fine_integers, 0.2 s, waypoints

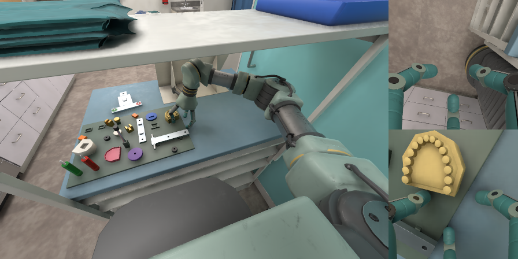R 554 -109 20, 0 24 -97, -2 -97 -24, 67, tips 0 -43 147, 37 20 146, -37 14 147. L 302 520 156, 0 0 -100, 72 -70 0, 50, tips 0 33 147, 29 -16 147, -29 -16 147. Base. Head -18 48. Camera 100 -23 465, 64 -20 -74, -30 -95 0
55386,-10857,1986,-29008,362,-9,6709,0,-4286,14658,3661,2037,14603,-3740,1384,14665,30228,51985,15622,28920,12243,-13,4987,0,3286,14657,2863,-1637,14672,-2862,-1638,14673,0,0,0,-3055,8356

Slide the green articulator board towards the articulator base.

55412,-11697,2241,-28929,473,-25,6691,0,-4299,14658,3732,2179,14630,-3782,485,14510,30219,52028,15582,28920,12241,-31,4959,0,3277,14659,2846,-1620,14698,-2843,-1623,14698,4,10,4,-3055,8355
